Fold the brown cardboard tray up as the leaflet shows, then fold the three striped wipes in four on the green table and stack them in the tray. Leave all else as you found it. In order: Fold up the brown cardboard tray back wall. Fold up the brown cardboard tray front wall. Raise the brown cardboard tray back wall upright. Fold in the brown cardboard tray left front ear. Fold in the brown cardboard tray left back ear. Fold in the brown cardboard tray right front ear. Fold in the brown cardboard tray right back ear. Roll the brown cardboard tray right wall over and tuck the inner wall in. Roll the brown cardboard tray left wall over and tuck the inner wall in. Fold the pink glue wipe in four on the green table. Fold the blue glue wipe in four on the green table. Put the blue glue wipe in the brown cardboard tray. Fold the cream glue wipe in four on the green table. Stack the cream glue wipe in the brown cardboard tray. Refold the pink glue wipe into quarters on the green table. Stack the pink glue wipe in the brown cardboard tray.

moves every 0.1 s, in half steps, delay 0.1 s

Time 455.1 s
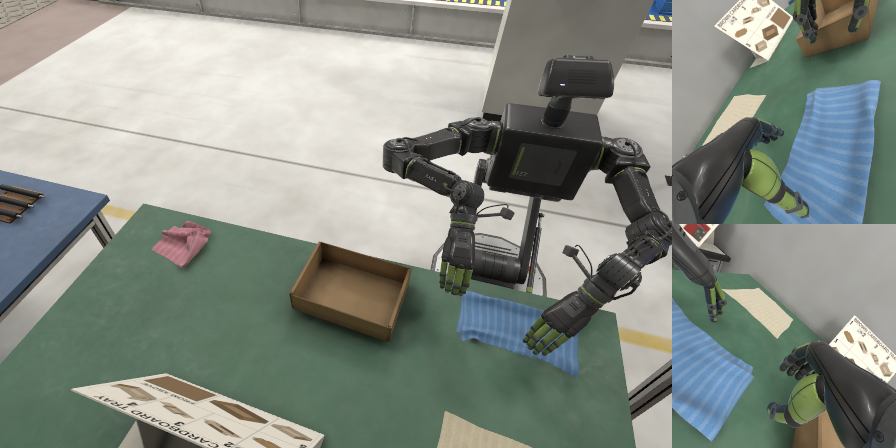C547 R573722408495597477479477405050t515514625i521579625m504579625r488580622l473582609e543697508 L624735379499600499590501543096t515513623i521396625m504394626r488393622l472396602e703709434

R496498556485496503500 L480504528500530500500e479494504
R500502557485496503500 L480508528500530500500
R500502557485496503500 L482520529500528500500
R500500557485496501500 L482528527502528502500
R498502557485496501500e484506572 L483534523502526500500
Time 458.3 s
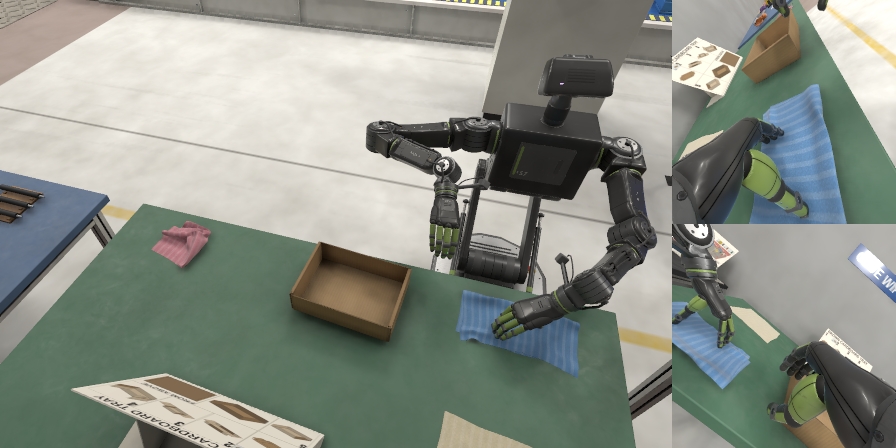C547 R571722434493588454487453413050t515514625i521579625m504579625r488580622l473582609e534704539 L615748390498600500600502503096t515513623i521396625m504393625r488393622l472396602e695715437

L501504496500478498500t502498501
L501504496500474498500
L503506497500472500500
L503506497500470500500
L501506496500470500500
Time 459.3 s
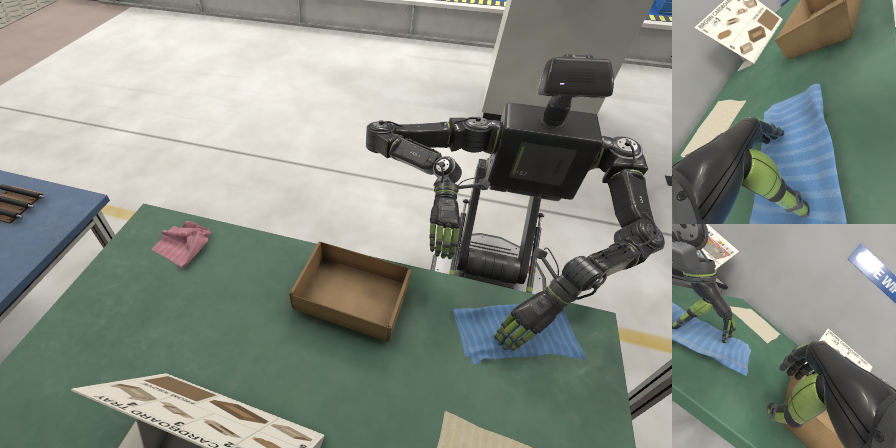C547 R571722434493588454487453413050t515514625i521579625m504579625r488580622l473582609e534704539 L613748388498600499589502546096t515512623i521396625m505393625r488393622l472396602e700717436

L501506496500472498500
L501504496500472500500m499501501
L501506496500472500500
L501506496500470500500m500501501
L501506496500472500500
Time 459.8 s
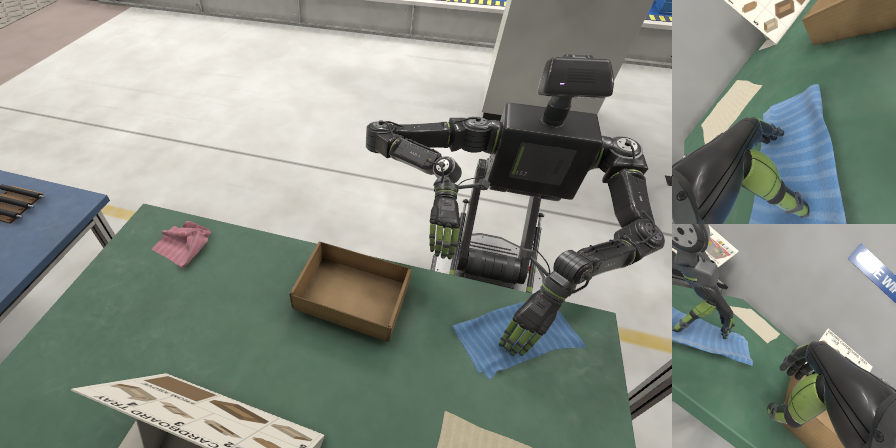C547 R571722434493588454487453413050t515514625i521579625m504579625r488580622l473582609e534704539 L613748386499600498574502567096t515512623i521396625m503394625r488393622l472396602e699716436

hold
L502506500500494498500
L504506501
hold
hold
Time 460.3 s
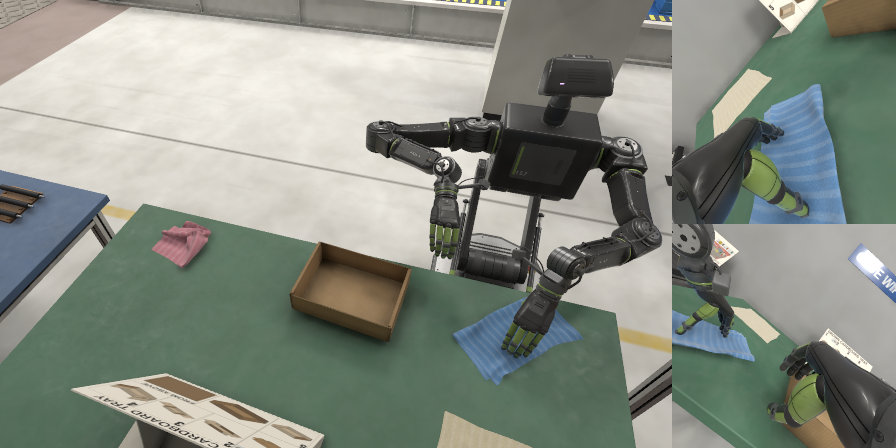C547 R571722434493588454487453413050t515514625i521579625m504579625r488580622l473582609e534704539 L613748385499600498565502576096t515512623i521396625m504394625r488393622l472396602e698716436

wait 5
Lt501497500
hold
hold
Lt501497501
Lt501497501
hold
hold
Lt500498500
hold
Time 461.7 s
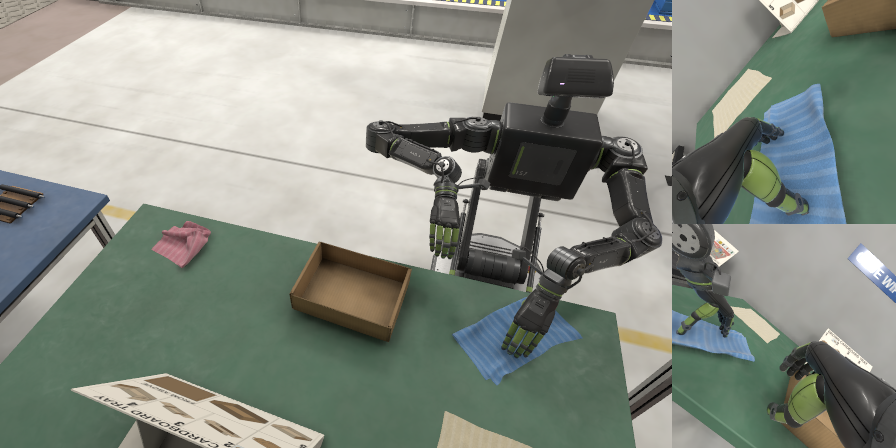C547 R571722434493588454487453413050t515514625i521579625m504579625r488580622l473582609e534704539 L613748386499600498565502576096t516509623i521396625m504393625r488393622l472396602e698716436

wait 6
Lm500502500
Lt500498500
hold
L504504501502500500500
hold
Lm500502501
hold
hold
Lt499499500
Lt499499501
hold
hold
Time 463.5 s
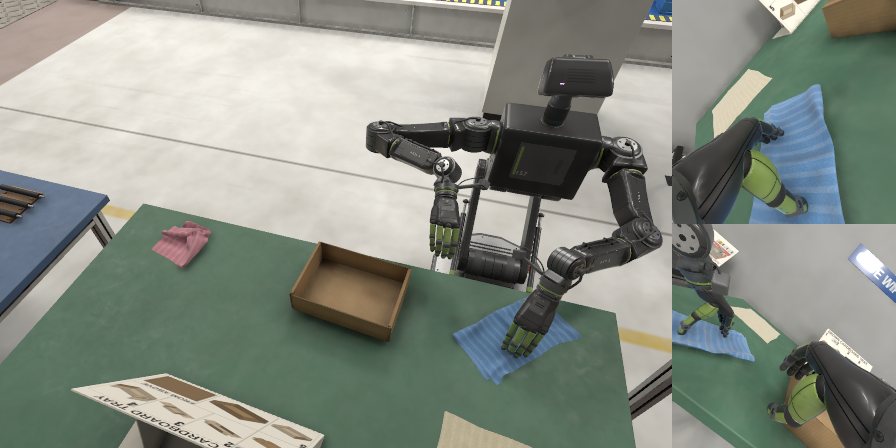C547 R571722434493588454487453413050t515514625i521579625m504579625r488580622l473582609e534704539 L613748385498600498565503576096t515509623i521396625m504394625r488393622l472396602e698716436

Lm500501501
hold
L504506501500498498500
L504506501500488498500
L504506501500474500500
L504506501502468500500t501500500
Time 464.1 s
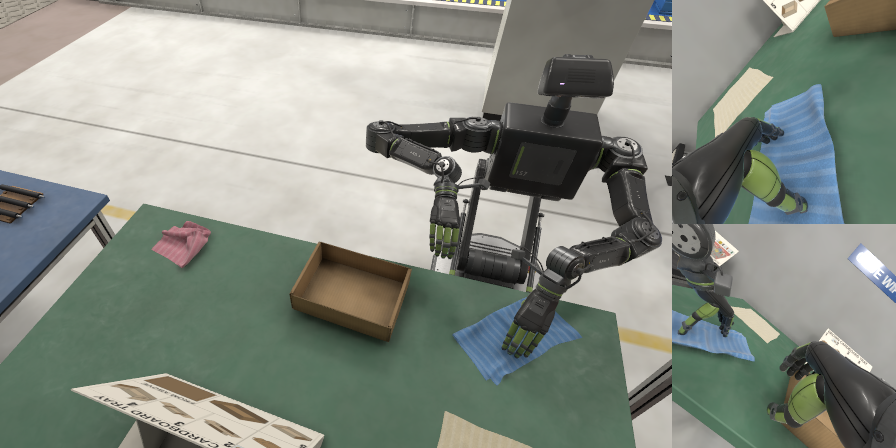C547 R571722434493588454487453413050t515514625i521579625m504579625r488580622l473582609e534704539 L613748385499600498562502578096t514508623i521396625m504393626r488393622l472396602e697715436

L504504501502468498500
L504506501500466498500t503499500
L504506501500466498500m499502500
L504504501502466498500
L504504501502466500500t502500500
